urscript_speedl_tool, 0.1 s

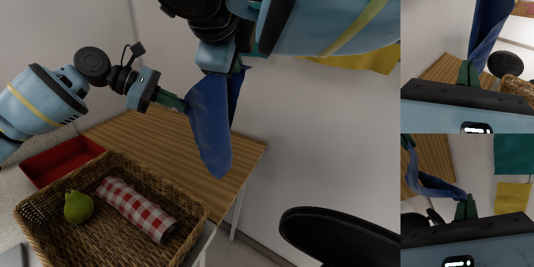R 70 90 371, 37 61 71, 28 -80 54, 2. L -50 202 420, 90 44 3, -12 29 -95, 2. Base. Head 10 35. Camera 1391, 0 57 82, 100 0 0

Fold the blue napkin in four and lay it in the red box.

speedl(in_tool([0.006, -0.035, 0.010, 0.04, -0.08, 0.04]), a=5) # right
rq_move(255) # right
speedl(in_tool([-0.012, -0.039, -0.059, 0.17, -0.45, 0.29]), a=5) # left
rq_move(255) # left
set_base([0.000, 0.000, 0.00])
set_head([0.00, 0.00])
